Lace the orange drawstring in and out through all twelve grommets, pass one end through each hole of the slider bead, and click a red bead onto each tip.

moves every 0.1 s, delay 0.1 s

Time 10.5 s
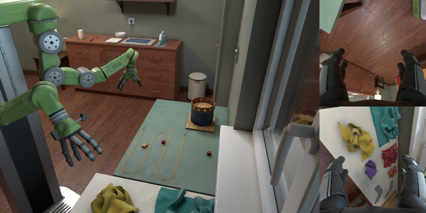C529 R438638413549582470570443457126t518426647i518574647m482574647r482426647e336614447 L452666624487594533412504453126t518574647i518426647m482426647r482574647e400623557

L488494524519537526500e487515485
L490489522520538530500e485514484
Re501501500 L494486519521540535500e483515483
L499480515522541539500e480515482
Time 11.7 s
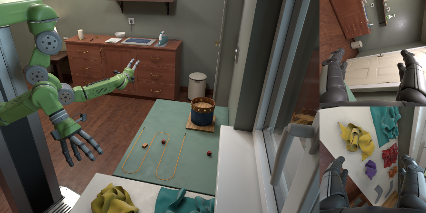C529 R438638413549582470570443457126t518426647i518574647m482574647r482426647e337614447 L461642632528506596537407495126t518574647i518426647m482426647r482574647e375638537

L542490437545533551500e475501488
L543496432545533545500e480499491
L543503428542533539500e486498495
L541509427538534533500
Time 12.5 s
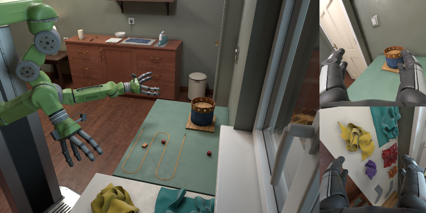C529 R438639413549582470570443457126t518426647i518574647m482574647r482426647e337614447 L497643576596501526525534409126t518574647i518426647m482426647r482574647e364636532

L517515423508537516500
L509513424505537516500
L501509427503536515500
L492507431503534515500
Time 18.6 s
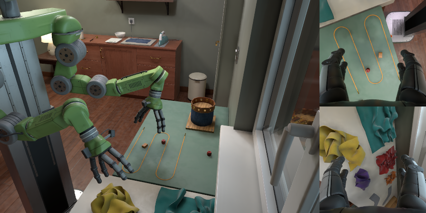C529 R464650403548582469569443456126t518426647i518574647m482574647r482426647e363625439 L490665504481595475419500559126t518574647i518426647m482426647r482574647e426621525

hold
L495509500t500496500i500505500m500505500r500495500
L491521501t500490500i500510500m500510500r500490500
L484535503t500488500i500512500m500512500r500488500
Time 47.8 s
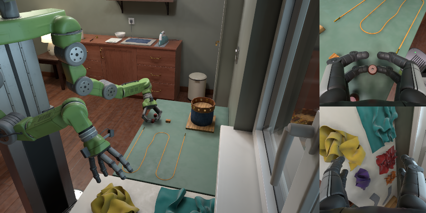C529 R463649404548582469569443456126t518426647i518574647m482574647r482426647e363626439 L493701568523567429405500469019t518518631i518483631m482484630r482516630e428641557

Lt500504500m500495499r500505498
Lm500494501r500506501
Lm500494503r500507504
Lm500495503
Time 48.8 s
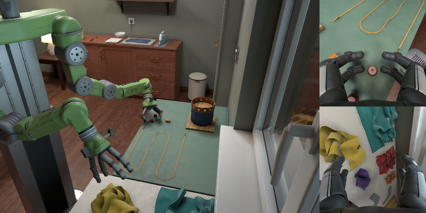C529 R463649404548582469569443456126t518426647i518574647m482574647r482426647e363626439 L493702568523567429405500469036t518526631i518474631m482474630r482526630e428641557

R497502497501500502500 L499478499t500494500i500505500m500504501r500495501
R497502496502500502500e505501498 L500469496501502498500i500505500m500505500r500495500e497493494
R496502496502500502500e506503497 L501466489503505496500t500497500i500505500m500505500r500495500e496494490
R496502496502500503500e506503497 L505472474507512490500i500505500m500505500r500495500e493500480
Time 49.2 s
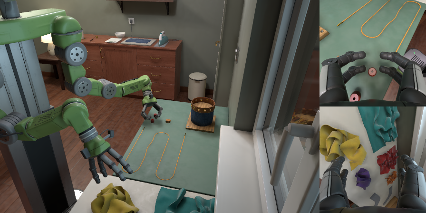C529 R463650403546584471571445455126t518426647i518574647m482574647r482426647e364626439 L493694567523567430405501469027t518521631i518478631m482477631r482522631e427639556

R497503497502500503500e506503497 L507482459511519484500t500498500i500504500m500505500r500495500e495502487
R497504496502500503500e506503497 L508489449514524481500t500498500
R497503496502500502500e505503497 L508489448514525480500t500501500m500501500r500499500e493507481
R496503496502500503500 L506490448514526481500t500498498i500506497m500506497r500494497
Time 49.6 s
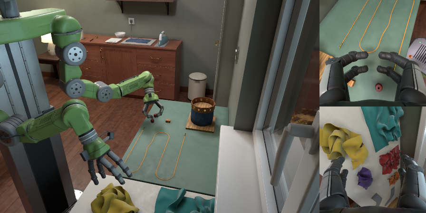C529 R462652402543586473573449454126t518426647i518574647m482574647r482426647e366627438 L496686553521573435403522494020t518519631i518483631m482483631r482517631e423641546

R495503495502500504500 L506489449513526481500t500498500i500501500m500501500r500499500
R494505494503500505500 L505491449513527482500t500497499i500504498m500504498r500496498
R495505493503500505500 L504491450513527483500t500499501i500497501m500498501r500502501
R495506493504500505500 L503492450513528484500m500498501r500502501
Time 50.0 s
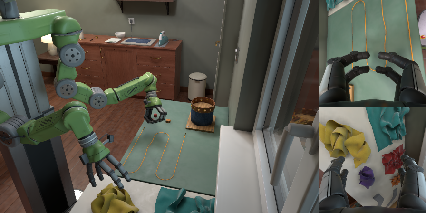C529 R460653400539589475575454453126t518426647i518574647m482574647r482426647e368626436 L499683535519580443414542530015t518517630i518486630m482486630r482514630e419644536

R495506493504500505500 L502492451512528485500
R494506493504500505500 L501492451511529485500i500499501
R494506493503500506500 L500493452511529486500
R495507493503500506500 L499493452512530487500
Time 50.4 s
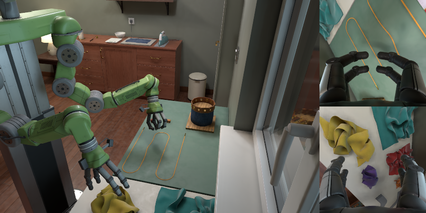C529 R458656397531593481578463450126t518426647i518574647m482574647r482426647e371624434 L501680512516586452449548571017t518517631i518483630m482484630r482516631e417646530

R495506493503500505500 L498493452512530488500
R495506493504500505500 L497494452511531489500
R495506493504500505500 L496494453510531489500
R494506492503500505500 L496495454510531490500
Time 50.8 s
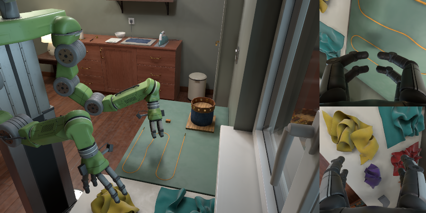C529 R457659394524596485581472449126t518426647i518574647m482574647r482426647e374622432 L500678493512592462493539592017t518517631i518484631m482484630r482516631e420646524

R494507493503500505500 L495495454510532491500
R494507494503500505500 L493496454510532492500
R495506493503500505500 L492496454509532492500
R495506493504500506500 L491496455509533493500
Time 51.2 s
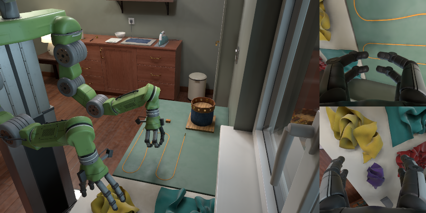C529 R455662391517598490583480447126t518426647i518574647m482574647r482426647e376621429 L499676474509595471539523589017t518517631i518484631m482484630r482516631e426645517

R495506493504500505500 L490497455509533494500
R495505494503500505500 L490497456509533495500
R496504495502500504500 L488498456509533496500
R497503496502500503500 L487498456508533496500
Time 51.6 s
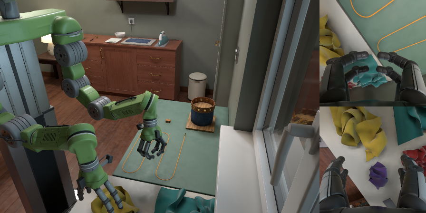C529 R453665389510599494584488447126t518426647i518574647m482574647r482426647e379619426 L496676457507598479573509567017t518517631i518484631m482484630r482516631e431642506

R497504497502500502500 L487499457508533497500
R497503498501500502500 L486499457508534498500
R497502498501500502500 L485499459507533499500
R497502497501500502500 L485499462506530500500
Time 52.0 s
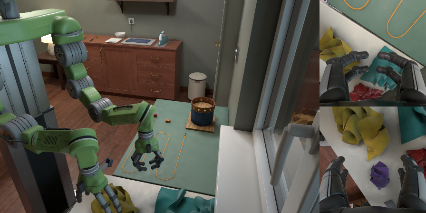C529 R452667387505600497584494447126t518426647i518574647m482574647r482426647e381618425 L490676437503600491598499520017t518517631i518484631m482484630r482516631e435637493

R497502497502500503500 L486500467505527500500
R497503498502500503500 L489500475504521500500
R498502498501500502500 L492500484503514500500
L495499492501507500500
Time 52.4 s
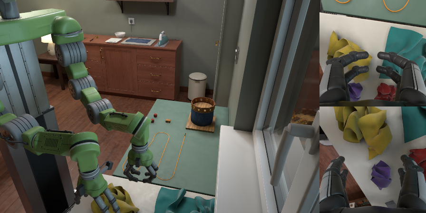C529 R451668385501600500584499446126t518426647i518574647m482574647r482426647e383617423 L485676424500600499598499482017t518517631i518484631m482484630r482516631e436632482

hold
R499499502500500500500
hold
R499499501
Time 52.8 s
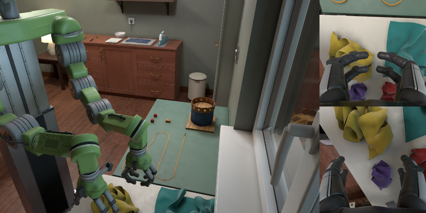C529 R450669385500600500585500447126t518426647i518574647m482574647r482426647e383617423 L484676421500600500597500475017t518517631i518484631m482484630r482516631e437631480

hold
L500500502
hold
hold
hold
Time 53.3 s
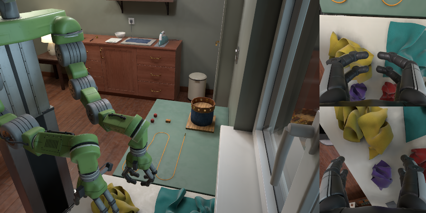C529 R450669385500600500584500447126t518426647i518574647m482574647r482426647e383617423 L484676421500600500597500476017t518517631i518484631m482484630r482516631e437631480

B500502500
B500507500
B499516500
B497525500
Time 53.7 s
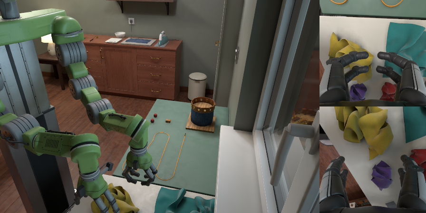C529 R451669386501600500584500447126t518426647i518574647m482574647r482426647e384617424 L485676422500600500597500476017t518517631i518484631m482484630r482516631e437631481

B496533500
B496541500
B496548500
B495554500
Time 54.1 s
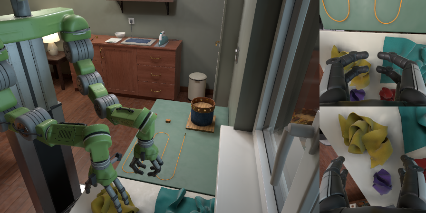C529 R458669400500600500584500447126t518426647i518574647m482574647r482426647e389617435 L491676436500600500597500476017t518517631i518484631m482484630r482516631e443631493

B494559500
B494564500
B493568500
B493570500
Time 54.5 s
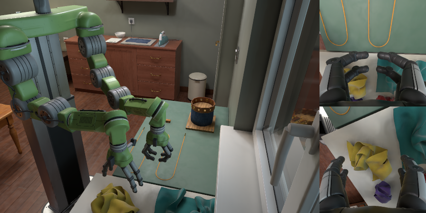C529 R469669421500600500584500446126t518426647i518574647m482574647r482426647e400617456 L503676458500600500597500476017t518517631i518484631m482484630r482516631e454631514

B493572500
B493572500
B493572500
B493570499
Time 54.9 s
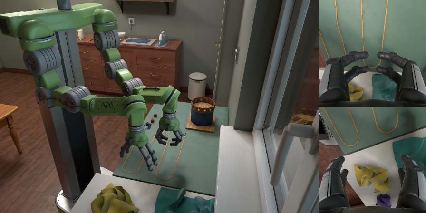C529 R482669448500600500584500447126t518426647i518574647m482574647r482426647e413617482 L516676485500600500597500476017t518517631i518484631m482484630r482516631e467631540

B494567499
B494563500
B494559500
B495553500
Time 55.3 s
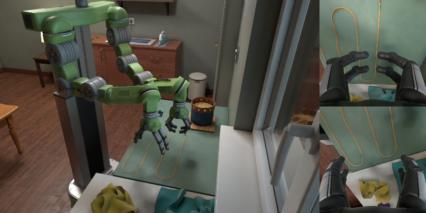C529 R495669473500600500584500446126t518426647i518574647m482574647r482426647e426617507 L529676509500600500597500475017t518517631i518484631m482484630r482516631e479631565

B496547500
B496540500
B497531500
B498523500
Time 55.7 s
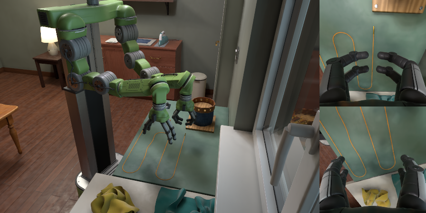C529 R503669489500600500584500446126t518426647i518574647m482574647r482426647e435617525 L537676526500600500597500475017t518517631i518484631m482484630r482516631e488631582

B499515500
hold
hold
hold
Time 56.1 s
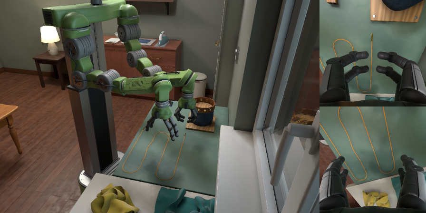C529 R506669494500600500584500446126t518426647i518574647m482574647r482426647e438617531 L540676530500600500597500475017t518517631i518484631m482484630r482516631e492631588

hold
hold
hold
R500494502 L500508503
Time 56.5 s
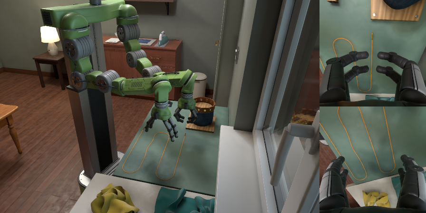C529 R505669493500600500584500446126t518426647i518574647m482574647r482426647e438617531 L539676529500600500597500475017t518517631i518484631m482484630r482516631e492631588

R499489501 L499518502
R499486500 L499530502
R499486500 L499536502
R499487501 L499537503
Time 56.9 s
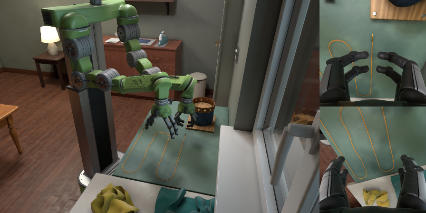C529 R505665493500600500584500446126t518426647i518574647m482574647r482426647e438615531 L539683530500600500597500475017t518517631i518484631m482484630r482516631e491634589

R499488502e503497498 L499533503e499508502
R499489502e504499498 L499525502e499506502
R500489501e504499498 L499519502e500505501
L499510501e501503500
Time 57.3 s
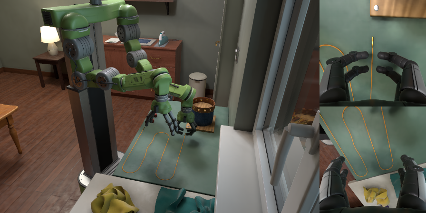C529 R505660493500600500584500446126t518426647i518574647m482574647r482426647e439613531 L539698531500600500597500475017t518517631i518484631m482484630r482516631e490637590

R499496501 Le501501500
hold
R499499501
hold
L500500501
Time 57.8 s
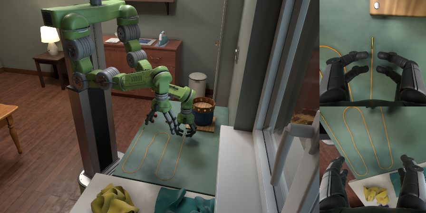C529 R505659493500600500584500446126t518426647i518574647m482574647r482426647e439613531 L539700531500600500597500475017t518517631i518484631m482484630r482516631e490638591

R499499501
hold
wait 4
R500499502 L498499501
hold
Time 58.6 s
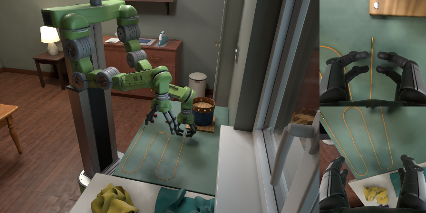C529 R505659493500600500584500446126t518426647i518574647m482574647r482426647e439613531 L539700531500600500597500475017t518517631i518484631m482484630r482516631e490638591

hold
hold
L499506501500501500500
L498513502500502500500
L498515503500502500500
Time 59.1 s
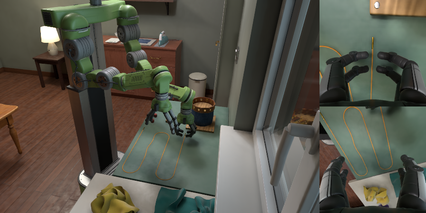C529 R505659494500600500584500446126t518426647i518574647m482574647r482426647e439613531 L539701531500600500597500475017t518517631i518484631m482484630r482516631e490639591

L499511502499502500500
L499509501
L499507501
L499504501
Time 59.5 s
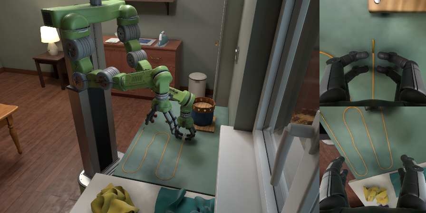C529 R505659494500600500584500446126t518426647i518574647m482574647r482426647e439613531 L538706531500600500596500472017t518517631i518484631m482484630r482516631e490640591

hold
hold
Lt500495500i500505500m500505500r500495500
hold
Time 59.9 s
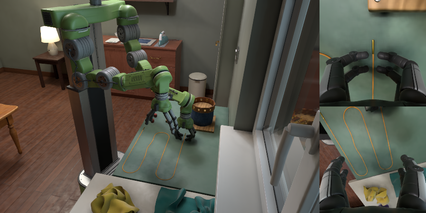C529 R505659494500600500584500446126t518426647i518574647m482574647r482426647e439613531 L538707531500600500596500472017t518517630i518484630m482484630r482516631e490640591

Lt500495500i500505500m500505500r500495500
Lt500497500i500505500m500505500r500495500
Lt500497500i500505500m500505500r500495500
Lt500497500m500505500r500495500
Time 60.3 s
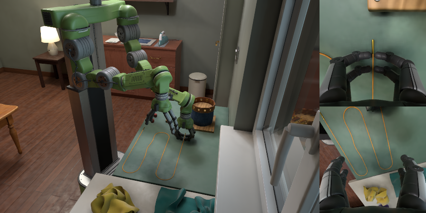C529 R505659494500600500584500446126t518426647i518574647m482574647r482426647e439613531 L538707531500600499596500472004t518510630i518490630m482490630r482510630e490640591

Lt500497500i500504500m500505500r500495500
Lt500496500i500504500m500505500r500495500
Lt500501500i500499500m500505500r500495500
Li500499500m500506499r500494499
